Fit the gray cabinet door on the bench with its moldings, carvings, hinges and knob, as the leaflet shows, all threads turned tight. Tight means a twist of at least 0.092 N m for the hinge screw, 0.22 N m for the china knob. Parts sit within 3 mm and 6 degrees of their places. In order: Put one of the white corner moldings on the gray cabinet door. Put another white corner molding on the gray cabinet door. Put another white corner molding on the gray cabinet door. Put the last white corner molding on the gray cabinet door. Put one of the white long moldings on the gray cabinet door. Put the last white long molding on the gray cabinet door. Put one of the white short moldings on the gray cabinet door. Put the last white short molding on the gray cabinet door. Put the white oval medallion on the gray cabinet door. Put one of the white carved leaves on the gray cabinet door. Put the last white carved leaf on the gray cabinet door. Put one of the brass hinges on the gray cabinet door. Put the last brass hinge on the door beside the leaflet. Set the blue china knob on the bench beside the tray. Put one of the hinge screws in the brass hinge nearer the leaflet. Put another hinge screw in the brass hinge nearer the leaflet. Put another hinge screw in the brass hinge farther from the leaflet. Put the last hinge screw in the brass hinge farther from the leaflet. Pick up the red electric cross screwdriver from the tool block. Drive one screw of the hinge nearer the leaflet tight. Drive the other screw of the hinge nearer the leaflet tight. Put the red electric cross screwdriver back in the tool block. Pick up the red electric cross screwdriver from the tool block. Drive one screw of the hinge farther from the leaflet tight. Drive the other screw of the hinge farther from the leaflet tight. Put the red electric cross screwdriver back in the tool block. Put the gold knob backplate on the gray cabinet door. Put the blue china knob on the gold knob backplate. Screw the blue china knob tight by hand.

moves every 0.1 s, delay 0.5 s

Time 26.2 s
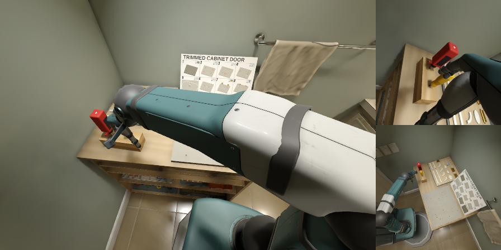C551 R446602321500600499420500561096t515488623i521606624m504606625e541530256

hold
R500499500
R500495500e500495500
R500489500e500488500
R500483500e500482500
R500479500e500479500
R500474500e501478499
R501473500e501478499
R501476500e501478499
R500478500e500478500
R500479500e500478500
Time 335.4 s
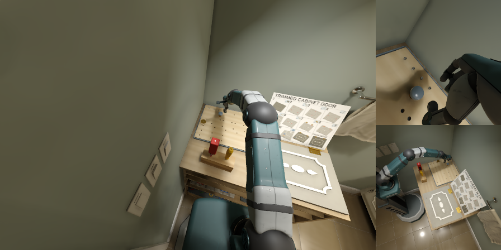C551 R564679436500600499510501600029t516516607i516577608m506543574e557586329

hold
R500499501
hold
hold
R501500500
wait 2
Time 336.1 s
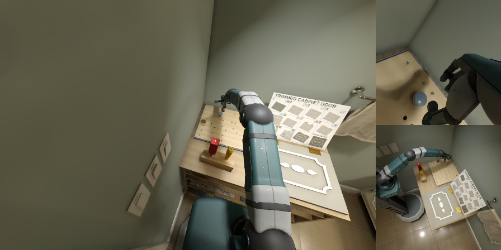C551 R562680437500600500509500600029t516516607i516577608m506543574e556587330

B502500499
B505500499
R500501500 B507500500
hold
hold
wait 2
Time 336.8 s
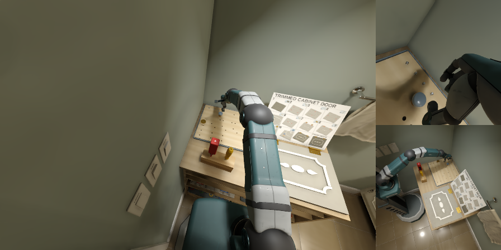C551 R562679438500600500509500600029t516516607i516577608m506543574e557587330

hold
R500501500
R500505500e500505500
R500511500e500511500
R500514500e500515500
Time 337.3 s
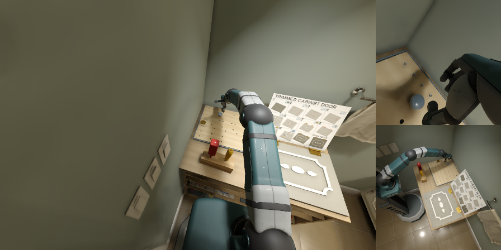C551 R562680438500600500509500600029t516516607i516577608m506543574e557587330

R500510500e500511499
hold
hold
hold
hold
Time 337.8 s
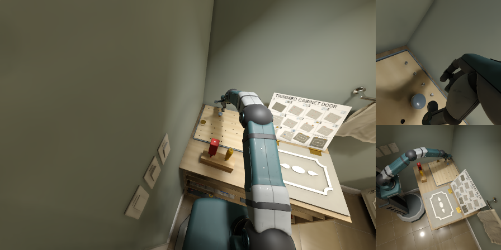C551 R562680437500600500509500600029t516516607i516577608m506543574e556588330

hold
Rt500500501i500501501
Rt501496507i500506509m499501510
Rt504488515i502517516m499511532
Rt499478515i503521514m499540547
Rt497477509i505517507m501553539
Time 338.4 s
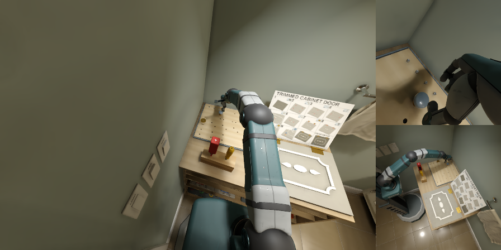C551 R562679437500600500509500600029t516516607i516577608m506543574e556587330

Rt497484502i505511501m501545518
Ri505505499m501529502
Rt500497499m501514499
hold
Rm500503500
Rt500504501i500501500m500497500
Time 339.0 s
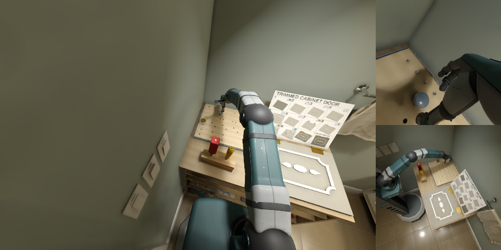C551 R562680437500600500509500600086t515493624i520602625m505586625e556587330

Rt500517502i500491500m500487501
R500501500m500487500
Rt500513500i500491499m500488500
R500501500t500509499i500491499m500488499
R500501500t500509500i500489500m500488500
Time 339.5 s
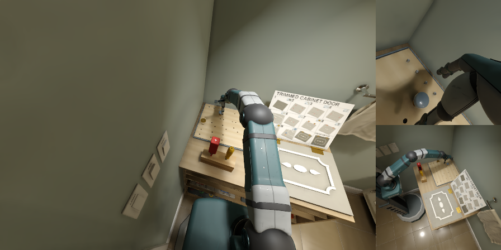C551 R562680437500600500509500600096t515488623i524602626m506606625e556587330

R500502500t500506500i500495500m500495500
Rt500504500i500495500m500496500
R500501501t500505500i500498500
R500501501t500499500i500499500m500499500
Rt500506500i500497500m500497500
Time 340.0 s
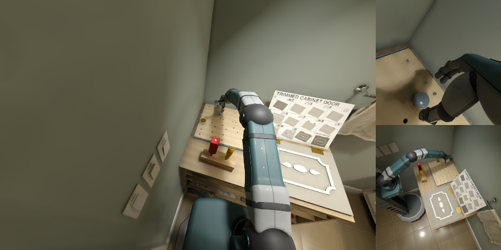C551 R562680437500600500509500600064t515508624i524587625m506587625e556588330

R501501500t500499500i500499500m500499500
R501501500
R500501500
hold
hold
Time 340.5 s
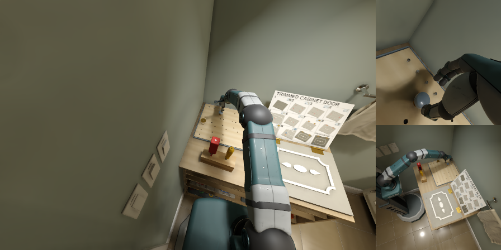C551 R562681438500600500509500600052t515514624i524581625m506581625e556588330

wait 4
R499500500
hold
hold
hold
R502511499
R503522498
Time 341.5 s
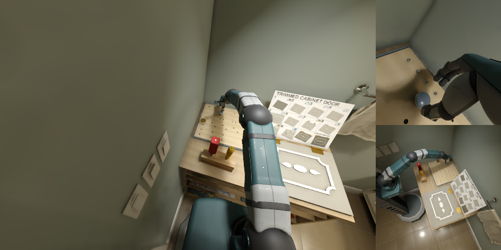C551 R562681438500600500509500600051t515514624i524580625m506580625e556589330

R502524498
R501518499
R500511500
R500507500
R500503500
hold
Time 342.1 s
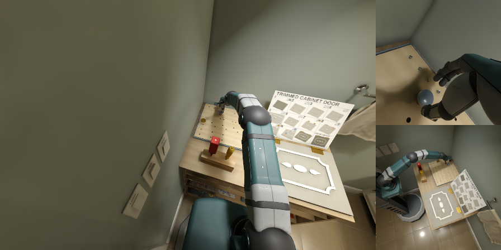C551 R562685437500600500509500600051t515514624i524580625m506580625e557591331

hold
R500500500t500505500i500495500m500495500
hold
Ri500495500
Rt500504500i500495500m500495500
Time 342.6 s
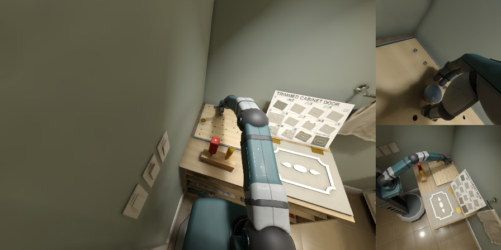C551 R562691437500600500509500600051t515514624i524580625m506580625e557595332

Rt500504500i500495500
Rt500504500i500495500m500496500
Rt500504500i500495500m500496500
Rt500504500i500495500m500496500
Rt500505500i500495500m500496500
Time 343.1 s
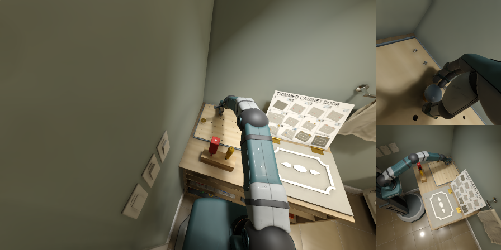C551 R562691437500600500509500600041t515519624i524574625m506574625e557595332

Rt500502500i500497500m500496500
Rt500499500i500500499m500496501
Rt500505499i500497499m500499500
Rt501512498i499494499m500498499
Rt501517496i499492498m500496497
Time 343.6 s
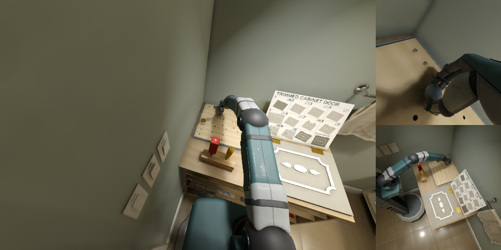C551 R562691437500600500509500600029t515523625i524567626m506568625e557595332

Rt501513497i499494499m500496498
Rt501513497i499492498m500495498
hold
Rm500494498
hold
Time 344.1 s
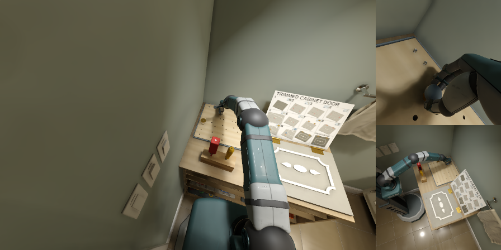C551 R562691437500600500509500600027t515525625i524566626m506567625e557595332

R500498500t502514497
R500494500i499491498
R501489499
R501484497t502515496
R503484488500501500500m499494498
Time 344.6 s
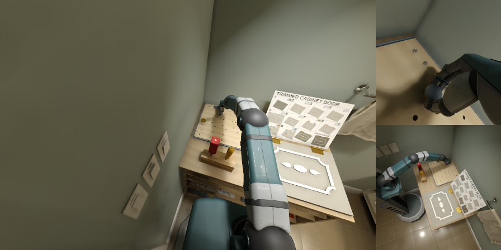C551 R562691437500600500509500600026t515525624i524566626m507567625e557595332

R506485475500502500500
R508489462500502500500
R510493454500502500500t502517496i498490497m500493498
R511498451499503500500
R512501450499503500500
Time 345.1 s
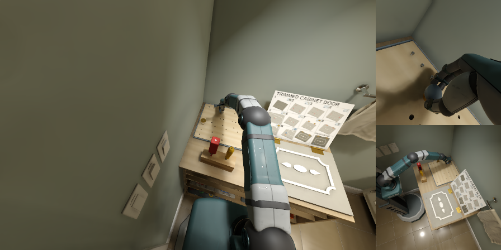C551 R563686436500600500509500600026t515525625i524566626m507567625e557592331

R511503452499503500500
R509504458499503500500
R508506466
R507508474499502500500
R505509482
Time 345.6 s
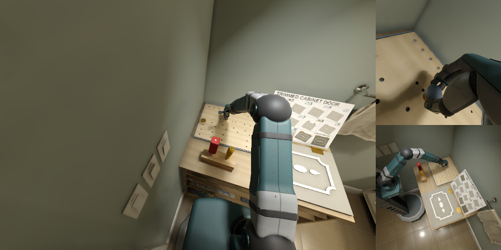C551 R567683415500600500513500599026t515525625i524566626m506566625e559572322

R503510489500501500500
R502509494
R501508498
R500506500
hold
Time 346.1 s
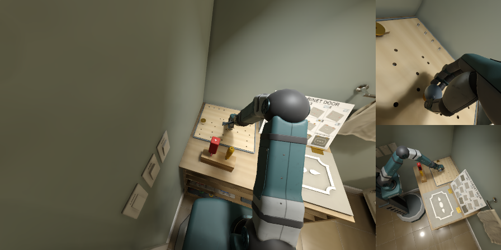C551 R571686396500600500517500598026t515525625i524566626m506566625e561562316

hold
hold
R500501499
R500503499501501500500
R500503499
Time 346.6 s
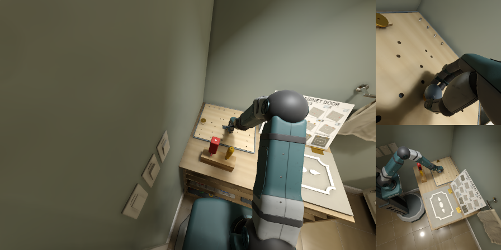C551 R572690394500600500518500598026t515525625i524566626m506566625e562564317

R500503499
hold
R500501500500500500500
hold
hold
Rt502513497i499492498m500495498
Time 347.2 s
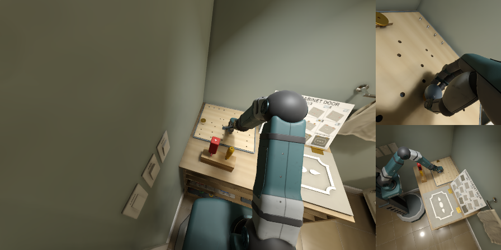C551 R572691394500600501519499598026t515525625i524566626m506566625e562565317

Rt501504499i500497499m500498499
Rt500499500i500501500m500501500
Rt500497500i500503500m500503500
Rt500496500i500505500m500505500
Rt500488500i500514500m500513500
Rt500491500i500511500m500510500
Rt500495500
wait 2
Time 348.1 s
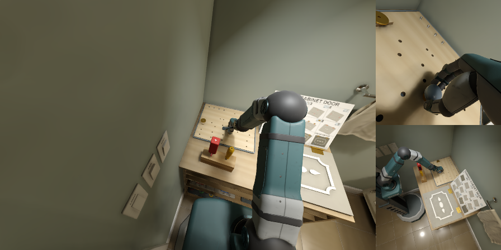C551 R572691394500600501519499598030t515523625i524568626m506568625e562565317

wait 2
R500499500
R500498500i500499500
R500496500
R500490500
R500483500
R500476500
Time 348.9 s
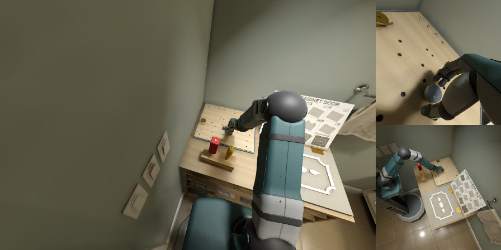C551 R572691394500600501519499598051t515514625i524580626m506579625e562565317

R500474499
R501482500
hold
hold
R500500500
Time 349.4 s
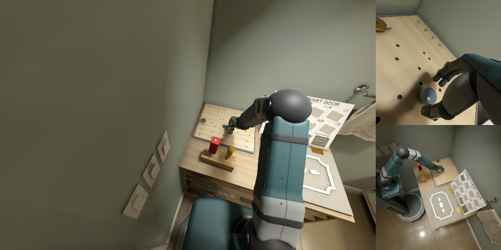C551 R572684394500600501519499598050t515514625i524579626m506579625e561560314

hold
Rt500498500i499504500m500496498
Rt500490501i496513501m499479488
Rt500480500i495520500m499467469
Rt500478498i494519498m500471460
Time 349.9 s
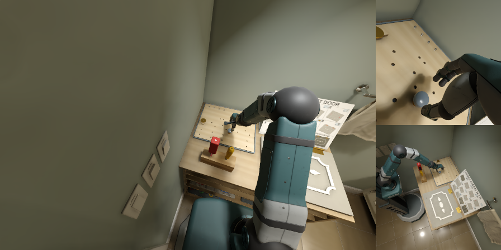C551 R572680394500600501519499598050t515514625i524579626m506579625e561558311

Rt500484497i494514497m501485467
Ri496507498m501497480
Rm500500491
Rm500500495
Rm500500498
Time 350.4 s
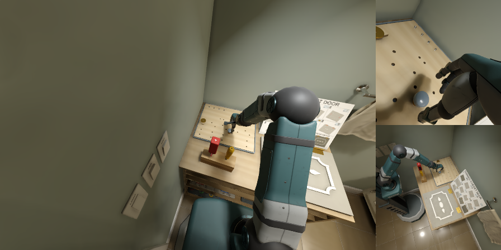C551 R572680394500600501519499598059t515500626i520596626m505551603e561558312

hold
R500500501t500514502i500493502
R500499506500499499500t500517499i500489501
R499499510500498499500t500516496i500488501
R499500512500498499500t500512490i500488495
R500500515501497498500t501511485i500488488
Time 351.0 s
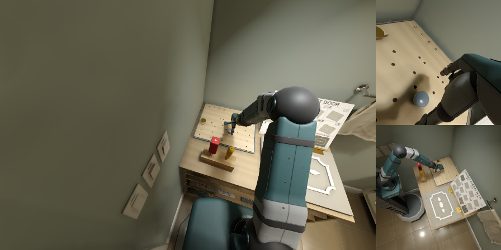C551 R572680394500600501519499598071t515488623i515605624m506543575e561558311

R500501519501496497500t502511487i501487483
R499502523501495497500t501513492i501490487
R499503526501495496500t501510497i501490494
R499504527501494496500t501512499i501490499
R499505528501494496500i501489500
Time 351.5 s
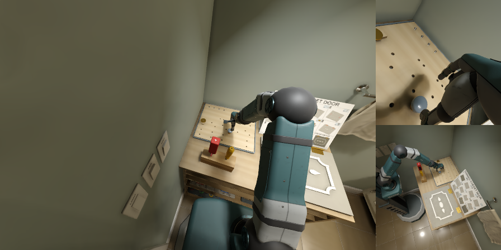C551 R572680397501600501516499599044t515508619i515590625m506544574e561559313

R499506529502494495500t501505500i501495500
R499507529502493495500t500499500i500499499
R499507529502493495500t499499498i501492497m500500498
R499508529501494495500t500499500i500497500m501500500
R499508529502494496500t500502499i500497499m500500499
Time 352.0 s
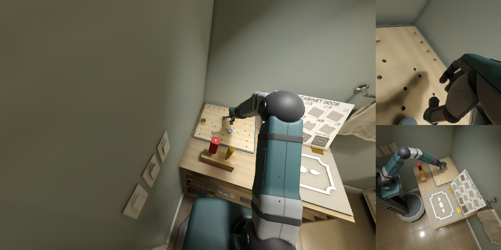C551 R572681410507600503507497600017t517525607i517571608m506544574e560566318

R499508527502495496500t502511496i502491496m500500498
R499507525502495496500t500501500i500501500m499500501
R500506524501495496500i499503502
R500506522501496497500m500500502
R500505519501497498500
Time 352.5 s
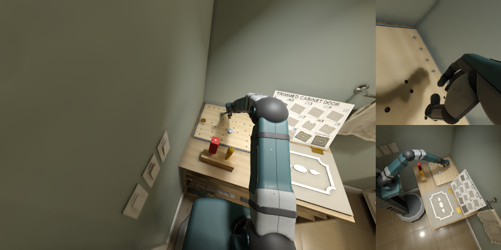C551 R572684425515599506495495600009t517529606i518562607m506543573e560578325

R499504516501498498500i500501500
R500503514501498498500
R500503512
R500502510
R500502508
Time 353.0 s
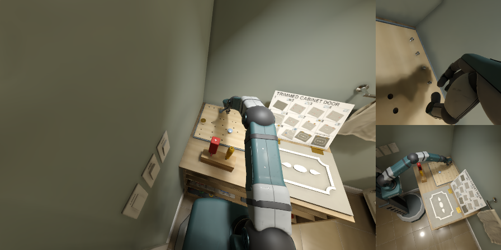C551 R572688438521597509486494599007t517531606i518562608m506543574e559592331

R500501507
R500501506
hold
R500500501
hold
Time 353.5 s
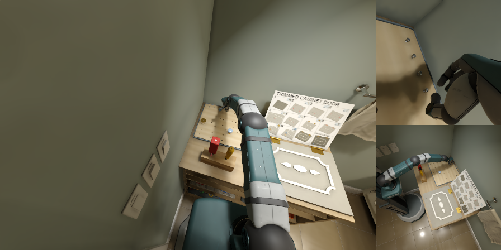C551 R572690446523597511483493598008t517531606i518563608m506543574e559603333

hold
R500509502
R501518504
R501520503
R501514501
R500508500
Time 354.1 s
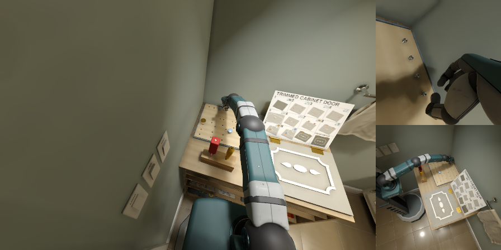C551 R572690448523597511483493598008t517531606i518563608m506543574e559606334

R500506500
R500503500
hold
hold
hold
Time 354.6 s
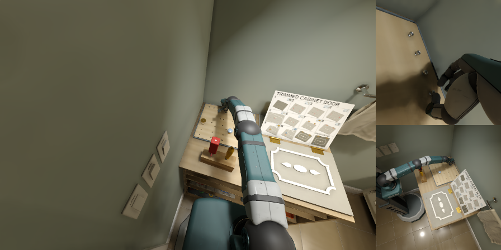C551 R572697449523597511483493598008t517531606i518563608m506543574e559615334

Rt500505500i500495500
hold
hold
Rt500502500i500495500
Ri500495500
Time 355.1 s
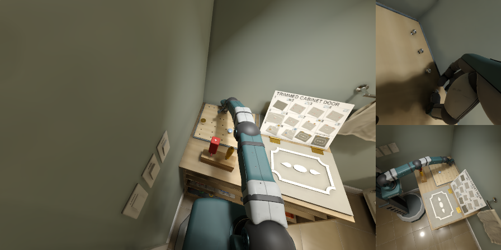C551 R572699449523597511483493598008t517531606i518563608m506543574e559616334

Rt500501500i500495500
Rt500499500i500499500
Rt500500499i500499499m500500499
Rt501502498i501498498m500500497
hold
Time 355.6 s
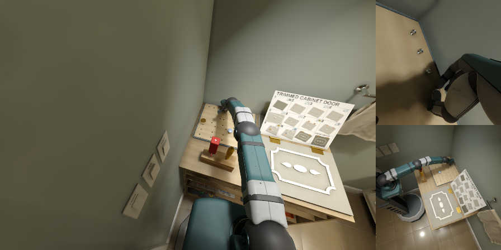C551 R572699449523597511483493598000t517536606i518557608m506543574e559616334

Rt501503499i501497499m500500497
Rm500500497
Ri500497499m500500497
R500500500t500504498i500496498m500500497
R500498500t500506498i500495498m500500497
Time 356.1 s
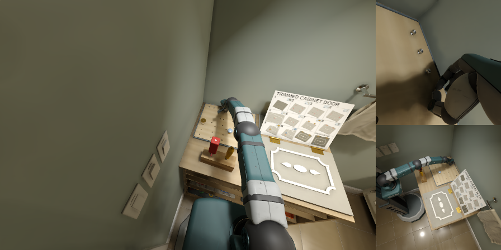C551 R572699449523597511483493598000t518535605i519555607m506543572e559616334

R500495500i501494497m500500497
R500493500m500500497
R500491500t501507497i501493496m500500497
R500487500m500501498
R500481498
